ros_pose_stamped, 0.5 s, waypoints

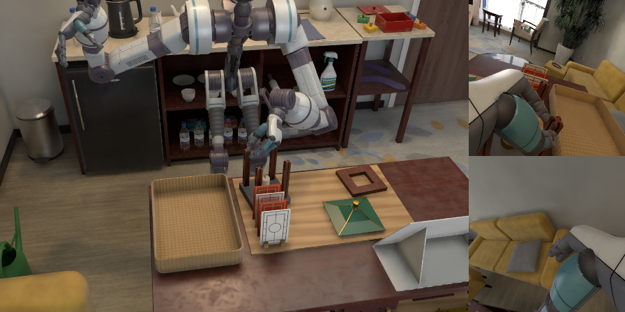R 394 -653 1257, 75 33 -58, 18 -94 -29, 119, tips 21 -14 152, 30 130 154, 6 130 155. L 722 -67 972, 20 -75 -62, -97 -26 0, 6, tips 22 -40 153, 24 -76 155, 9 -56 78. Base. Camera 2075 -375 2015, -78 14 -61, 17 99 1
right_pose: {position: {x: 0.3936, y: -0.6530, z: 1.2571}, orientation: {x: -0.887, y: -0.020, z: -0.426, w: 0.174}}
right_gripper: {position: 0.1190}
right_thumb: {thumb_x: 0.0213, thumb_y: -0.0136, thumb_z: 0.1519}
right_index: {index_x: 0.0299, index_y: 0.1296, index_z: 0.1536}
right_middle: {middle_x: 0.0057, middle_y: 0.1303, middle_z: 0.1545}
left_pose: {position: {x: 0.7219, y: -0.0671, z: 0.9716}, orientation: {x: 0.714, y: -0.550, z: 0.345, w: 0.263}}
left_gripper: {position: 0.0062}
left_thumb: {thumb_x: 0.0223, thumb_y: -0.0395, thumb_z: 0.1528}
left_index: {index_x: 0.0238, index_y: -0.0761, index_z: 0.1549}
left_middle: {middle_x: 0.0090, middle_y: -0.0561, middle_z: 0.0784}
base: {forward: 0.0000, left: 0.0000, turn_left: 0.000}

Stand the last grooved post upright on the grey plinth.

right_pose: {position: {x: 0.3940, y: -0.6532, z: 1.2569}, orientation: {x: -0.887, y: -0.020, z: -0.426, w: 0.174}}
right_thumb: {thumb_x: 0.0212, thumb_y: -0.0135, thumb_z: 0.1519}
left_pose: {position: {x: 0.7231, y: -0.0671, z: 0.9891}, orientation: {x: 0.715, y: -0.550, z: 0.344, w: 0.263}}
left_gripper: {position: 0.0137}
left_thumb: {thumb_x: 0.0220, thumb_y: -0.0332, thumb_z: 0.1529}
left_index: {index_x: 0.0227, index_y: -0.0824, index_z: 0.1549}
left_middle: {middle_x: 0.0090, middle_y: -0.0561, middle_z: 0.0794}
